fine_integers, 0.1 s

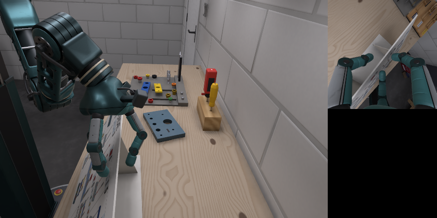R 433 -420 246, 8 -43 -90, -95 -29 6, 51, tips 0 -34 152, 29 17 153, -29 17 152. Base. Camera 514 -732 547, 4 86 -51, 100 -2 4
43254,-42047,24576,22594,-16447,4624,5086,0,-3352,15244,2931,1692,15260,-2929,1691,15231,0,0,0

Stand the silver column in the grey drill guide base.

43258,-42063,25363,22594,-16448,4627,5053,0,-3415,15173,2901,1706,15266,-2841,1671,15234,5,0,5
